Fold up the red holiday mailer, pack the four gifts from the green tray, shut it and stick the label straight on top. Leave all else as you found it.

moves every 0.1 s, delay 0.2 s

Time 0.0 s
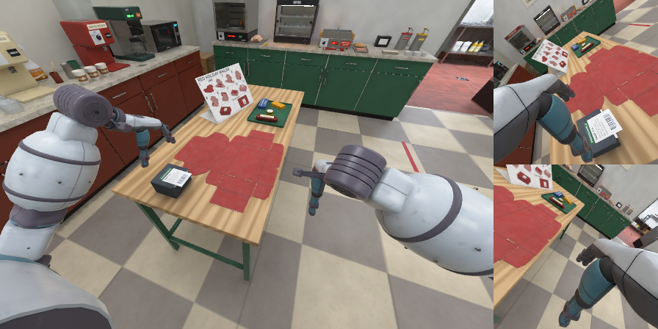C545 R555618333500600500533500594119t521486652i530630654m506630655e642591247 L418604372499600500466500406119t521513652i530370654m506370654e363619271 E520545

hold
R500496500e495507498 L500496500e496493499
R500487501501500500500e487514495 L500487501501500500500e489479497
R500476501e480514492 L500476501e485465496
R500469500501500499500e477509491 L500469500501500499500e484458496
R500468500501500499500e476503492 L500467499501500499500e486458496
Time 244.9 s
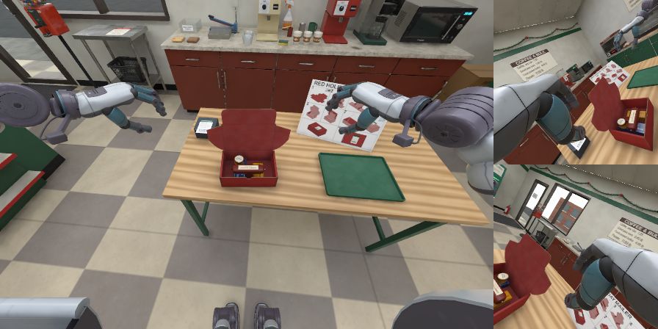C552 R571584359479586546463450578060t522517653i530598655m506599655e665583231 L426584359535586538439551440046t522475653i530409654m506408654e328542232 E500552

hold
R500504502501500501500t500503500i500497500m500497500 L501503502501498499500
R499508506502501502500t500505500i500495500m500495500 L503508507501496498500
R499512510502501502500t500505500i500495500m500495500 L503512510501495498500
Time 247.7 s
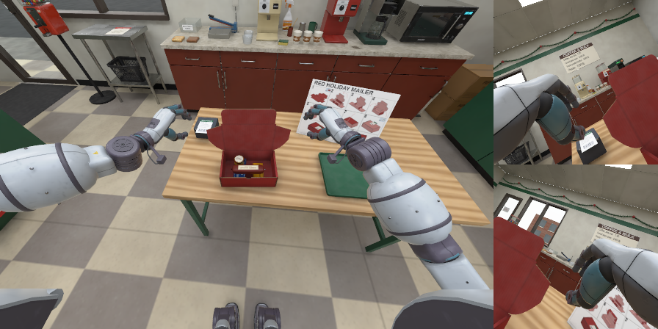C553 R562619391471568567487427567047t522524653i530591654m506591654e624636238 L438618391530568567486573433046t522475653i530409654m506408654e340572263 E500552

R487518519503505501500 L515519520503494499500e519524522
R492509511502504501500 L509511512
R497503504501502500500 L504504505501498500500
hold
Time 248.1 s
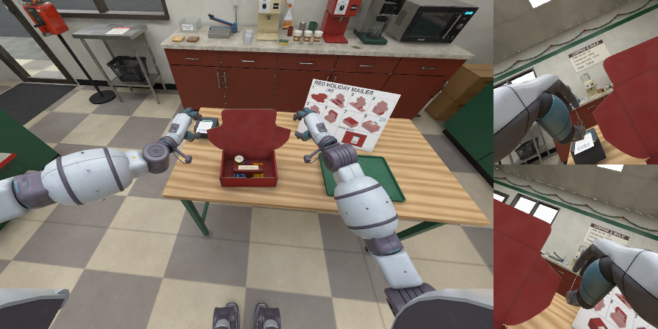C553 R556627401475564573494424564047t522524653i530591654m506591654e606647241 L445627401525564573494576436046t522475653i530409654m506408654e347582272 E500552

hold
R500501500
hold
hold
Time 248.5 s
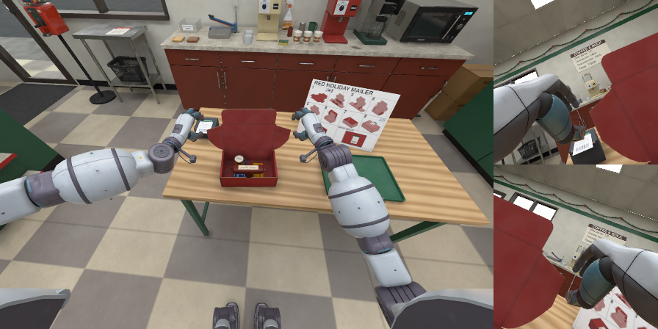C552 R555628402476563574494423564047t522524653i530591654m506591654e605647242 L446628402524563574495577436046t522475653i530409654m506408654e348583274 E500552

R496500500 L504500500
R491500500 L509501500
R487500500 L513501500
R487500500 L513501500
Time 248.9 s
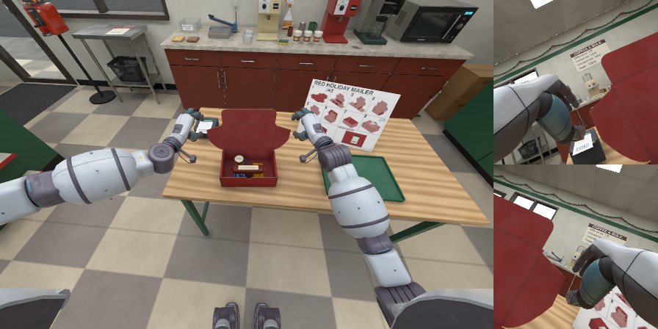C552 R554628402476563574494423564047t522524653i530591654m506591654e603648242 L447628402524563574495577436046t522475653i530409654m506408654e349583274 E500552

R487500500 L513500499500501501500
R488500498 L512500497
R489500492t500501500 L510499493500500500500
R491500487500500501500 L509500487t501500501e500500500
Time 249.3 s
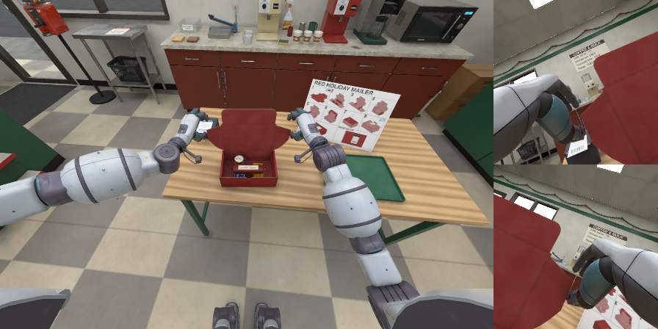C553 R549628402476563574494424564046t521524653i530591654m506591654e599650243 L452628402524564573494576436046t521475653i530409654m506408654e351585276 E500552

R491500483497499503500t506500501 L509500483498501498500t504500501
R491500483494498505500t509500501 L509500482494502495500t507500501
R490501485490497508500 L510501485490504492500t510500501
R490503488487496511500t513502501 L510502488486505489500t512499501
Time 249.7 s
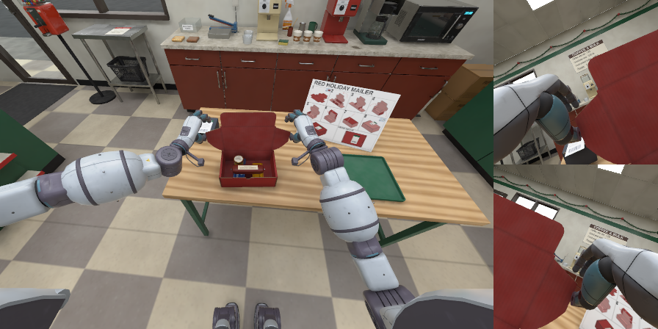C552 R547628397475565572494425566047t512524652i530591654m506591654e599650239 L454628397525565572494576435047t513476652i530409654m506408654e349584275 E500552

R492503493485496513500t512502501 L509503493485504487500t511499501
R494503498484496514500t510502501 L506503497485503486500t508499500
R495503500484497515500 L506503499485503486500t506499500
R496503501485497514500t504501500 L505503500485503486500t503499500e497487505
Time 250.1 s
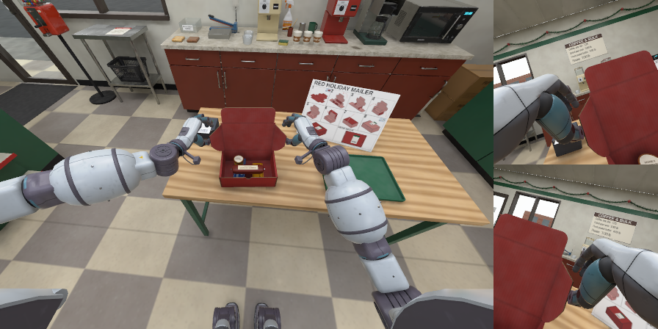C552 R543629392461572558500437578046t523525653i530591654m506591654e605648242 L458629392538572558500563422047t523476653i530409654m506408654e348581274 E500552

R495504501486498514500t501500500 L506504501485502486500e499489507
R495504502486500515500t500500499 L505504502485501486500t500500501
R493504503486501515500t499499499 L507504503485500485500
R492505504486501515500t500499500 L507505503486499485500t500501500
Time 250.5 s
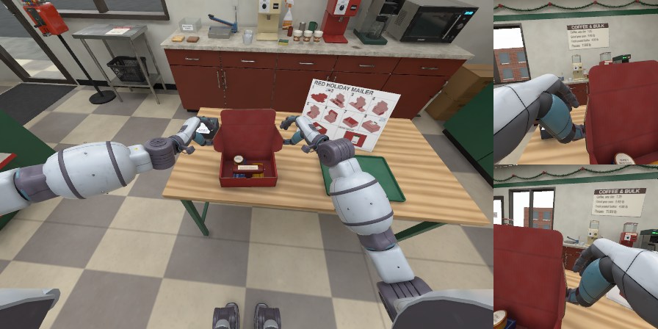C553 R540631391445573541508455589045t526526654i530591654m506591654e606646246 L461631392554573542508545411046t525475653i530409654m506408654e347577276 E500552

R492506504486502515500t500499500 L508506504486498485500
R493506504486503514500 L507506504486498486500t500500499
R492507504486504514500t500499500 L508507504486496486500
R492507504486505513500 L508506504486495487500
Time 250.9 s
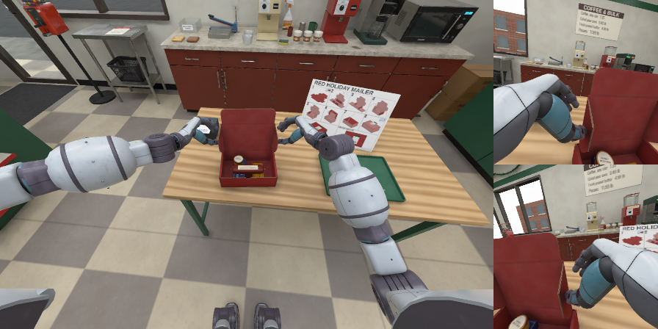C553 R537632392431566529517476596046t523525653i530591654m506591654e601647250 L464632393569567529516524404047t522476654i530409654m506408654e348576279 E500552

R490506503488505511500 L510506503488495489500t501500500e506498511
R488505503491504508500 L511503503491496493500e507498511
R486503503495503504500 L513503502495498496500e507502509
R487501502t501499501 L514501501
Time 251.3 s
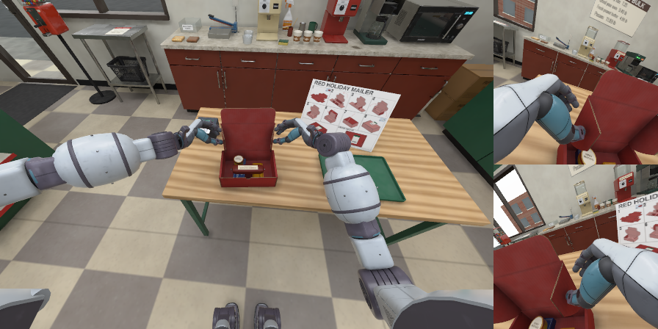C553 R533634393422558522524497597046t521525653i530591654m506591654e594649253 L468634394578558522524504403046t521475653i530409654m506408654e351576283 E500552

R491501501 L510501501
hold
R499500500
Rt501501500 L500500500500499500500
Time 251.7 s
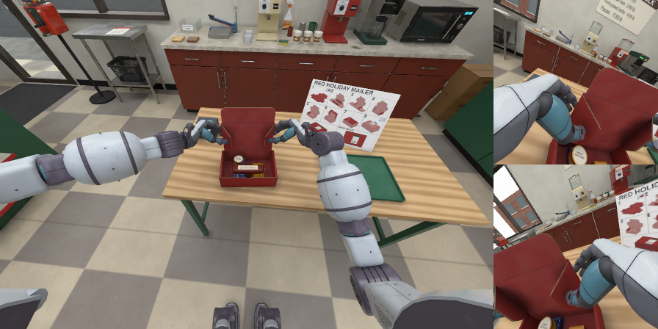C553 R529635394421557521526500597047t521524654i530591654m506591654e591650254 L472635394579557521525500403046t521475653i530409654m506408654e353577285 E500552

Lt501501501
hold
R499501500t500505499i500498500m500497500 Lt500497500i500503500m500503500
R497501500t500507499i500496500m500495500 L502501500t500494499i500504500m500504500
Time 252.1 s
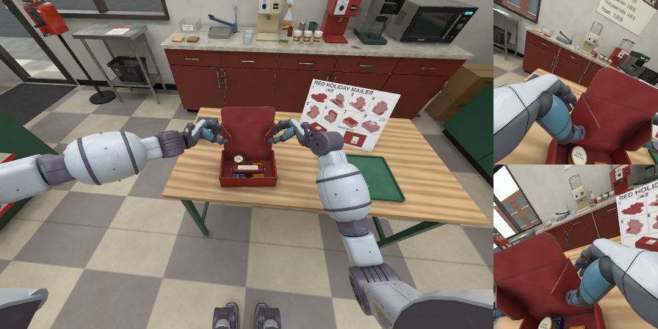C552 R529635394421557521526500597046t521524654i530591654m506591654e591650254 L472635395579557521526500403047t521476654i530409654m506408654e353577285 E500552

R496501500 L503501499t500494499i500504500m500504500
R495501500t500504500i500496500m500495500 L504501499t500495500i500504500m500504500
R494501500500500500500t500503500i500496500m500495500 L505501499i500504500m500504500
R493501500m500495500 L506501499500499500500t500497500i500504500m500504500
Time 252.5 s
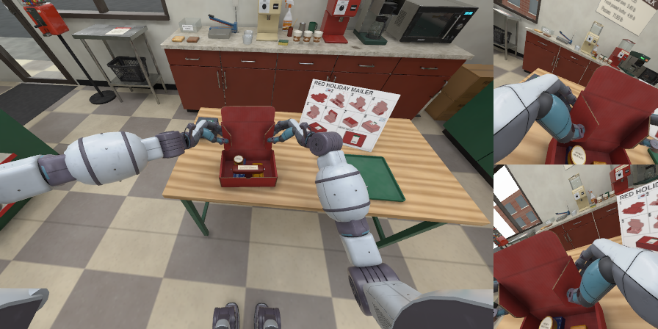C552 R528635394421557521526500597036t521530653i530587654m506586654e590650254 L473635394579557521526500403037t521470653i530413654m506413654e353578285 E500552

R494501500t501503500i500496500m500495500 L505501499t500496500i500504500m500499500
R494500500t501498500i500496500m499500500 L505501499t500496500i500504500
R494500500500499500500m500501500 L505501500t501501500i500501500
R494500500i500496501 L504501500t501496499i500503499m500503500
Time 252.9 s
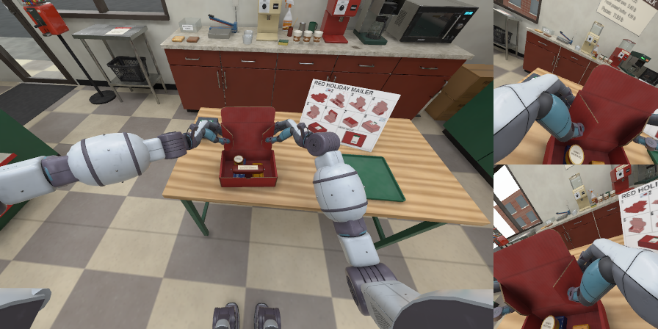C552 R526635394421557521526500597029t521533653i530583654m506581655e589651254 L475635394579557522526500404031t521467653i530417655m506413654e354579285 E500552

R496501501 L503500500500499500500t501496499i500504499
Ri500495500 Lt501494499m500504500
R499500500i500493500 Li500504499m500503499
Ri500493500 Lt502494499i500505499m500503499
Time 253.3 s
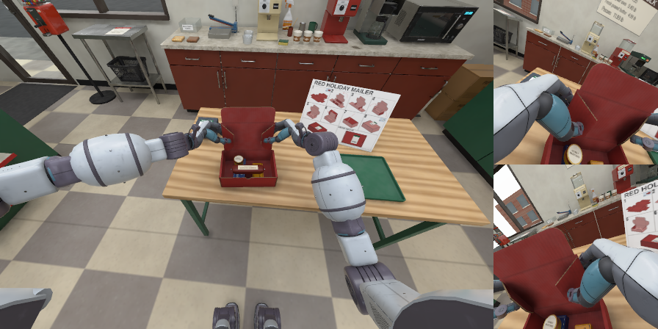C553 R524635394421557520525500597030t521530653i530578655m506583655e588651255 L476635394579557522527500404028t521465653i530418654m506415654e354580286 E500552

Rt501506499i500496498m500498499 L500500500t501493499i500506499m500503499
Rt502521495i499489495m500493497 Lt501493499m500503500
Rt504535490i499482492m500489496 Lt501493499i500505499m500504500
Rt503526492i499485494m500492497 Lt501492498i500506498m500504499
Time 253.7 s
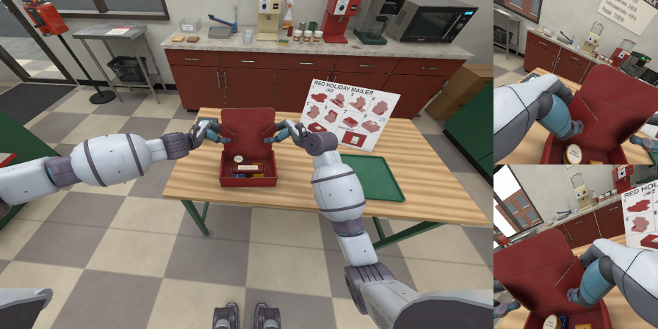C553 R524635394421557520525500597023t521533652i530573654m506580654e588651255 L476635394579557522527500404021t521462652i530422654m506418654e354580286 E500552

Rt501508498i500489496m500496500 Lt501491498i500506499m500504499
Rt500502500i500490497 Lt501491498i500507499m500504499
Rt501506499i500488496m500498500 Lt501492498i500507499m500504499
Rt501511496i500487495m500497499 Lt501491498i499508498m500505499
